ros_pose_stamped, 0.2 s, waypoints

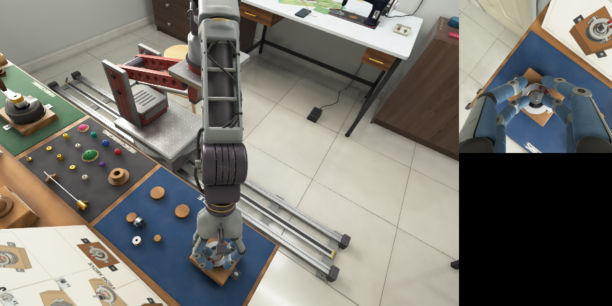R 815 -621 850, 23 -30 -93, -79 -62 0, 22, tips 18 -20 145, 18 18 145, -18 18 145, -18 -18 145. Camera 886 -767 1426, -30 56 -77, 82 56 9
pose: {position: {x: 0.8154, y: -0.6207, z: 0.8502}, orientation: {x: 0.883, y: -0.429, z: 0.172, w: 0.086}}
gripper: {position: 0.0218}
thumb: {thumb_x: 0.0184, thumb_y: -0.0198, thumb_z: 0.1453}
index: {index_x: 0.0184, index_y: 0.0181, index_z: 0.1452}
middle: {middle_x: -0.0184, middle_y: 0.0177, middle_z: 0.1453}
ring: {ring_x: -0.0184, ring_y: -0.0179, ring_z: 0.1449}

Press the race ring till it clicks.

pose: {position: {x: 0.8154, y: -0.6207, z: 0.8432}, orientation: {x: 0.883, y: -0.429, z: 0.172, w: 0.086}}
gripper: {position: 0.0322}
thumb: {thumb_x: 0.0184, thumb_y: -0.0241, thumb_z: 0.1466}
index: {index_x: 0.0184, index_y: 0.0242, index_z: 0.1469}
middle: {middle_x: -0.0184, middle_y: 0.0248, middle_z: 0.1468}
ring: {ring_x: -0.0184, ring_y: -0.0248, ring_z: 0.1469}
